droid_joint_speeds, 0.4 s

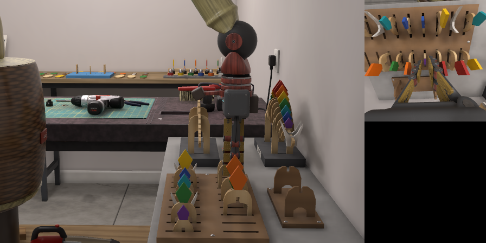R joints 16 43 30 72 0 35 -15, 657 -183 57, -1 0 -100, 3 100 0, 18. Torso joints 414. Camera 527 -1311 382, 2 98 -19, 100 -2 0

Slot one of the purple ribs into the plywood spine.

[0.00, 0.01, 0.01, 0.00, 0.01, -0.03, -0.01, 0.86, 0.000]
